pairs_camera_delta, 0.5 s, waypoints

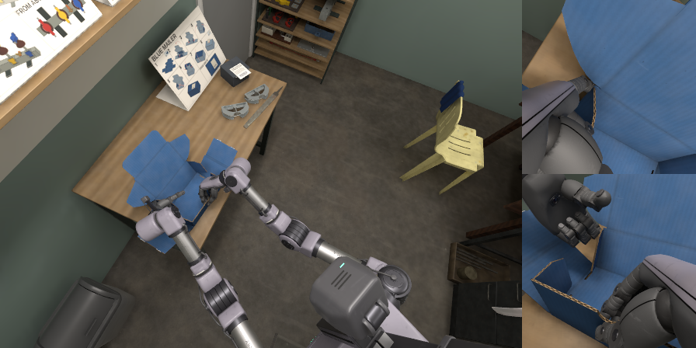R -224 118 1092, -21 83 52, -95 -31 10, 0, tips 15 40 124, 21 53 125, 5 52 123, -11 50 121, -28 47 108. L -349 87 1046, 44 -51 74, 73 -27 -62, 96, tips 15 38 107, 29 -133 104, 5 -38 62, -11 -37 59, -27 -36 55. Base. Camera 1940, 10 -42 -90

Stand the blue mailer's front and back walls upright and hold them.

R: position x=+1 y=+2 z=+3 rotation rx=-0.1 ry=+0.4 rz=-0.2 thumb thumb_x=+6 thumb_y=+37 thumb_z=-21 index index_x=-1 index_y=-17 index_z=-8 middle middle_x=+0 middle_y=-11 middle_z=-6 ring ring_x=+0 ring_y=-5 ring_z=-2 little little_x=-1 little_y=+0 little_z=+0 | L: position x=+19 y=+20 z=+0 rotation rx=-3.8 ry=-3.4 rz=+15.0 thumb thumb_x=+0 thumb_y=+0 thumb_z=+0 index index_x=+0 index_y=+1 index_z=+1 middle middle_x=+0 middle_y=-3 middle_z=+3 ring ring_x=+0 ring_y=+0 ring_z=+0 little little_x=+0 little_y=+0 little_z=+0 | base forward=+0 left=+0 turn_left=+0.0
